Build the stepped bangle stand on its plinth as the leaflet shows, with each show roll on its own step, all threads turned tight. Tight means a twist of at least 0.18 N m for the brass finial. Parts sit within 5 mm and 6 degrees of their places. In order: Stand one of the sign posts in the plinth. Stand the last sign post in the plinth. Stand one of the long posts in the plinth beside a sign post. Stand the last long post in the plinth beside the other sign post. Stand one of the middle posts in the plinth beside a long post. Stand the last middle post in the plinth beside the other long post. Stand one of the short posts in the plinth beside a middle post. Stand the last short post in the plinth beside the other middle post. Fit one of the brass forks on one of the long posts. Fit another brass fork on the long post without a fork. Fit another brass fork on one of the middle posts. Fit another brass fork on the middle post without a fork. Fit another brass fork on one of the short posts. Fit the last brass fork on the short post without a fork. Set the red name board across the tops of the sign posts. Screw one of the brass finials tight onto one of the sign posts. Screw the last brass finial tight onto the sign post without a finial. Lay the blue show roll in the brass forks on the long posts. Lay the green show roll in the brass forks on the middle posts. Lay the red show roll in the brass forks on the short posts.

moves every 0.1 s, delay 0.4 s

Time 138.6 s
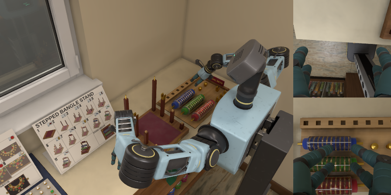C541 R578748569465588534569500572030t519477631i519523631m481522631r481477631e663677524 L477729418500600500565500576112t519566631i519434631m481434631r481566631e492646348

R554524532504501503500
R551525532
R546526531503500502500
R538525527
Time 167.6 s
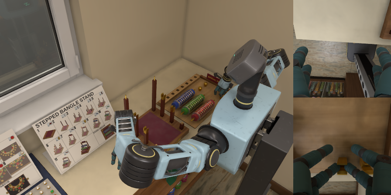C541 R621782579488599512570500572030t519477631i519523631m481512628r481488628e663680524 L477729418500600500565500576112t519566631i519434631m481434631r481566631e492646348

R498466497
R492460490
R484458482
R472465470
R461475459e505497495
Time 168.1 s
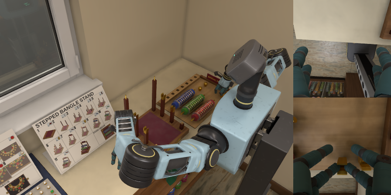C541 R621778579488599512570500572030t519477631i519523631m481512628r481488628e665678523 L477729418500600500565500576112t519566631i519434631m481434631r481566631e492646348

R454485452499499500500
R451491449
R451494448
R450494447
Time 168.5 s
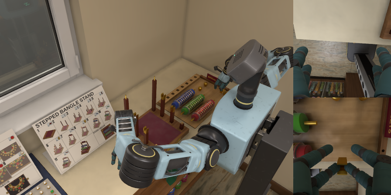C541 R616765575488598513570499572030t519477631i519523631m481512628r481488628e669673519 L477729418500600500565500576112t519566631i519434631m481434631r481566631e492646348

R450494447
R451494447
R451494448500500501500
R451494448
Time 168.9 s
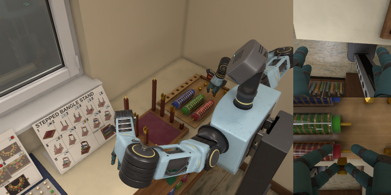C541 R600761559488599512569499572030t519477631i519523631m481512628r481488628e668674520 L476729418500600500565500576112t519566631i519434631m481434631r481566631e492646348

R450494448
R450494447e451525523
R451495447
R451496448
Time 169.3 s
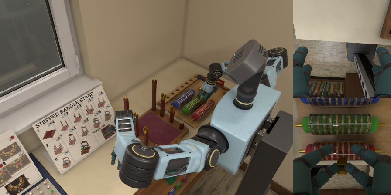C541 R583759542488599512569499572030t519477631i519523631m481512628r481488628e661680526 L476729418500600500565500576112t519566631i519434631m481434631r481566631e492646348

R452498447
R452498447
R452499446499500501500
R452499446
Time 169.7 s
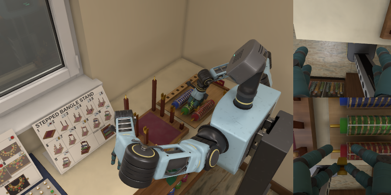C541 R566758524488598512569500572030t519477631i519523631m481512628r481488628e646688534 L476729418500600500565500576112t519566631i519434631m481434631r481566631e492645348

R453500446
R453499446
R453499446
R453499447
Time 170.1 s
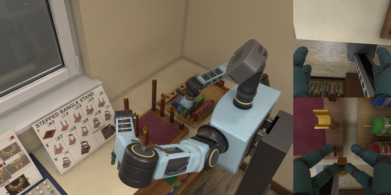C541 R549757507488599512569500572030t519477631i519523631m481512628r481488628e623698537 L476729418500600500565500576112t519566631i519434631m481434631r481566631e492645348

R454500449
R457501452
R462503458
R469505464
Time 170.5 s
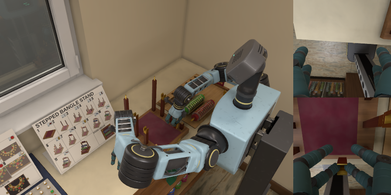C541 R532758490488599512569500572030t519477631i519523631m481512628r481488628e599704531 L476729417500600500565500576112t519566631i519434631m481434631r481566631e492645348

R477505473
R484505481
R491503490
hold
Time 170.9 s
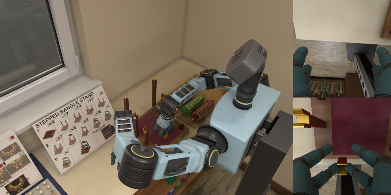C541 R516758473488599512569500572030t519477631i519523631m481512628r481488628e580706519 L476729417500600500565500576112t519566631i519434631m481434631r481566631e492645348

hold
hold
hold
hold
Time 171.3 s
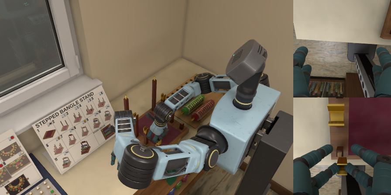C541 R509760465488599512569500572030t519477631i519523631m481512628r481488628e573707511 L476729417500600500565500576112t519566631i519434631m481434631r481566631e492645348

hold
R502500501
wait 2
R502499501
hold
R502499500
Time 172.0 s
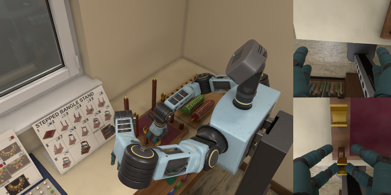C541 R509760465487599511569501572030t519477631i519523631m481512628r481488628e573707511 L476729417500600500565500576112t519566631i519434631m481434631r481566631e492645348

R501500500
R497502501
R494504502
R494505502
R497505501
R500505501
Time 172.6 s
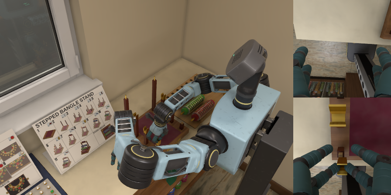C541 R509760466487599511569501572030t519477631i519523631m481512628r481488628e573707511 L476729417500600500565500576112t519566631i519434631m481434631r481566631e492645348

R501506501
R502508501
R502509500
R502507500
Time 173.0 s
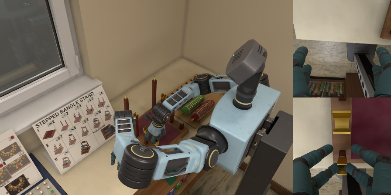C541 R507762466487599511569501572030t519477631i519523631m481512628r481488628e572707510 L476729417500600500565500576112t519566631i519434631m481434631r481566631e492645348

hold
R501501500
hold
hold
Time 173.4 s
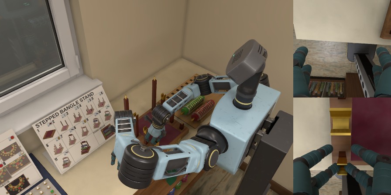C541 R507765466487599512569501572030t519477631i519523631m481512628r481488628e572708510 L476729417500600500565500576112t519566631i519434631m481434631r481566631e492645348

Rm500506500r500494500
Rm500505499r500495499
Rm500505499
Rm500505498r500495498
Rm500508501r500492501
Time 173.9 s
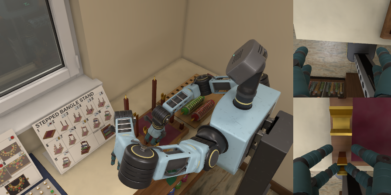C541 R507766466487599511569501572030t519477631i519523631m481512628r481489628e572708510 L476729417500600500565500576112t519566631i519434631m481434631r481566631e492645348

Rm500506503r500493503
Rm500502502r500498502
Rm500500502r500500502
Rm500500502r500500502
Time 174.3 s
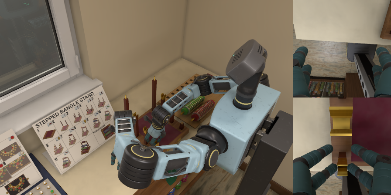C541 R507766466487599511569501572030t519477631i519523631m481518627r481483627e572708510 L476729417500600500565500576112t519566631i519434631m481434631r481566631e492645348

Rr500499502
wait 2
R504488498
R508477497
R518471505
R529473517
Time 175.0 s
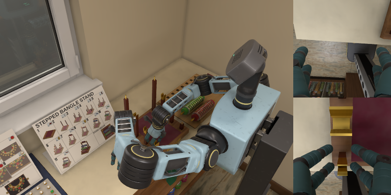C541 R507766466487599511569501572030t519477631i519523631m481523631r481477631e572708510 L476729417500600500565500576112t519566631i519434631m481434631r481566631e492645348

R540482533
R547491544
R551497550
R552499552
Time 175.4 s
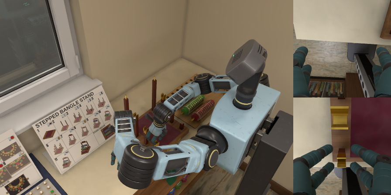C541 R509760466487598511569501572030t519477631i519523631m481523631r481477631e573707512 L476729417500600500565500576112t519566631i519434631m481434631r481566631e492645348

R552499552
R552500552501500498500
R552500552
R552500553
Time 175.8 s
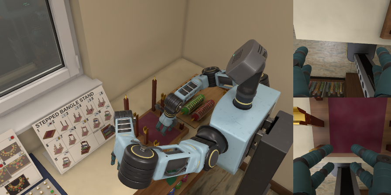C541 R523756478486598511569502572030t519477631i519523631m481522631r481477631e587705525 L476729417500600500565500576112t519566631i519434631m481434631r481566631e492645348

R552500553
R552500553
R552501552
R551501551
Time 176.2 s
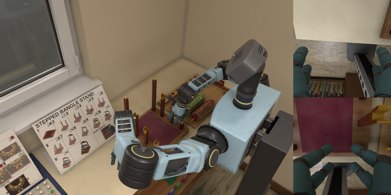C541 R540755496487598512569501572030t519477631i519523631m481522631r481477631e609701535 L476729417500600500565500576112t519566631i519434631m481434631r481566631e492646348

R551503552
R550504551
R550506552
R550506552
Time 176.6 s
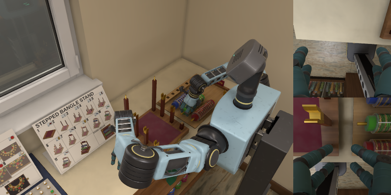C541 R557756513487598512569501572030t519477631i519523631m481523631r481477631e635693536 L476729418500600500565500576112t519566631i519434631m481434631r481566631e492646348

R551507552
R550506552
R550506551
R550506551
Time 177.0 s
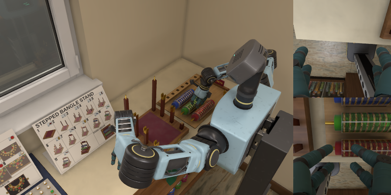C541 R574757530487599512569500572030t519477631i519523631m481523631r481477631e655683530 L476729418500600500565500576112t519566631i519434631m481434631r481566631e492646348

R550507552e515491486
R550507552e510496490
R550507552
R550507551
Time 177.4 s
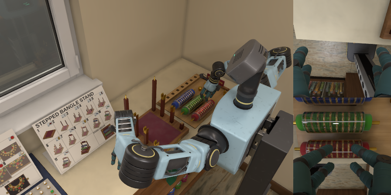C541 R591760548487599511569501572030t519477631i519523631m481523631r481477631e666675522 L476729418500600500565500576112t519566631i519434631m481434631r481566631e492645348

R548511548
R544515545
R537519538
R530520531
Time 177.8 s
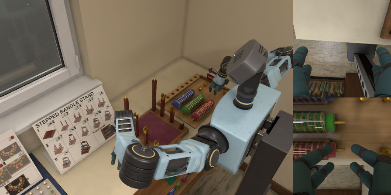C541 R608762565487599511569501572030t519477631i519523631m481523631r481477631e670673518 L477729418500600500565500576112t519566631i519434631m481434631r481566631e492646348

R522518522502500499500
R516515515
R509510507
hold
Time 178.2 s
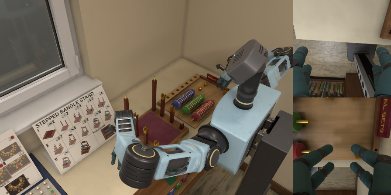C541 R623767581487599511569501572030t519477631i519523631m481523631r481477631e668675520 L477729418500600500565500576112t519566631i519434631m481434631r481566631e492646348

hold
hold
R500499499
hold
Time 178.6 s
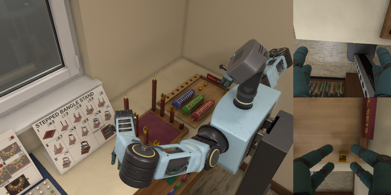C541 R630772588488599512569500572030t519477631i519523631m481523631r481477631e665677523 L477729418500600500565500576112t519566631i519434631m481434631r481566631e492646348

R500503499
R499509499
R499516499
R498519499
R498520499500500501500
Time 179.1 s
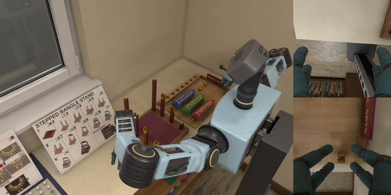C541 R630773588488598513569499572030t519477631i519523631m481523631r481477631e665678523 L477729418500600500565500576112t519566631i519434631m481434631r481566631e492646348

R499516499
R499511499
R500505499500500500500
R500502498
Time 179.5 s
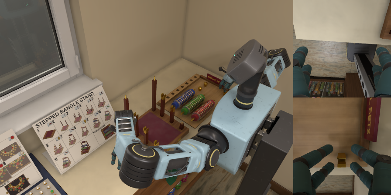C541 R630777588488598512569499572030t519477631i519523631m481523631r481477631e663680524 L477729418500600500565500576112t519566631i519434631m481434631r481566631e492646348

hold
hold
hold
hold
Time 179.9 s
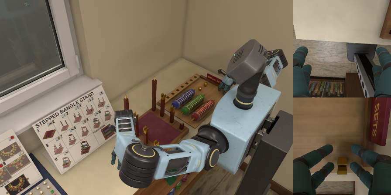C541 R629782588487598512569500572030t519477631i519523631m481523631r481477631e661682526 L477729418500600500565500576112t519566631i519434631m481434631r481566631e492646348

hold
hold
R499499498
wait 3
Rm500493500r500507500
Rm500488496r500512496
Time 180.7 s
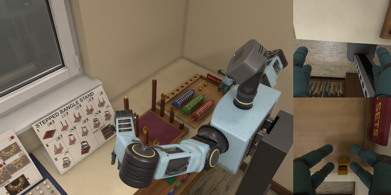C541 R629782588487598512569500572030t519477631i519523631m481523631r481477631e661682526 L477729418500600500565500576112t519566631i519434631m481434631r481566631e492646348

Rm500488496r500512496
Rm500488496r500512496
Rm500488495r500512495
hold
Rm500489495r500511495
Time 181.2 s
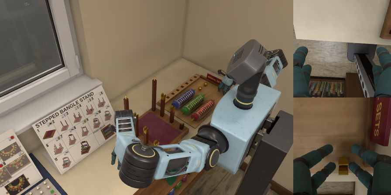C541 R629782588487598512569500572030t519477631i519523631m481517631r481482630e661682526 L477729418500600500565500576112t519566631i519434631m481434631r481566631e492646348

hold
hold
R500492499
R500484499
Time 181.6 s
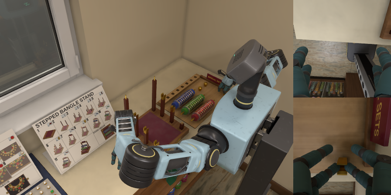C541 R629782588487598512569500572030t519477631i519523631m481512628r481488628e661682526 L477729418500600500565500576112t519566631i519434631m481434631r481566631e492646348

R500474498
R499467497
R493461492
R486460485
R475466473
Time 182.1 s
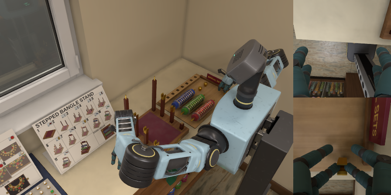C541 R629780588487598512569500572030t519477631i519523631m481512628r481488628e662681525 L477729418500600500565500576112t519566631i519434631m481434631r481566631e492646348

R465474463e512493489
R457484455e507497493
R454490452
R452494450
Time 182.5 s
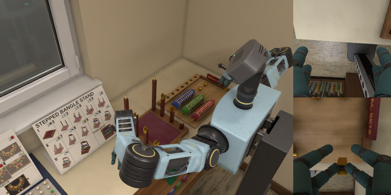C541 R626767585487598513569500572030t519477631i519523631m481512628r481488628e667676521 L477729418500600500565500576112t519566631i519434631m481434631r481566631e492646348

R452495450
R452495449
R452495449
R452495449
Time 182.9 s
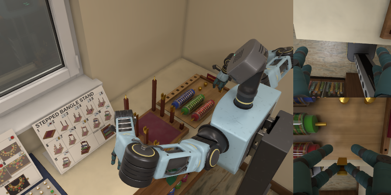C541 R612762571488598513569499572030t519477631i519523631m481512628r481488628e670673518 L477729418500600500565500576112t519566631i519434631m481434631r481566631e492645348

R452495450
R452495450
R453495450
R453495450
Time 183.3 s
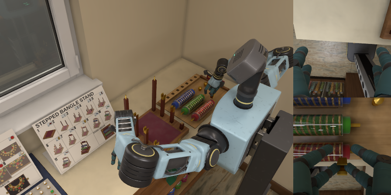C541 R595760554488598513569499572030t519477631i519523631m481512628r481488628e667675521 L476729418500600500565500576112t519566631i519434631m481434631r481566631e492645348

R453495450
R453495450
R453496450
R455498452e441526514
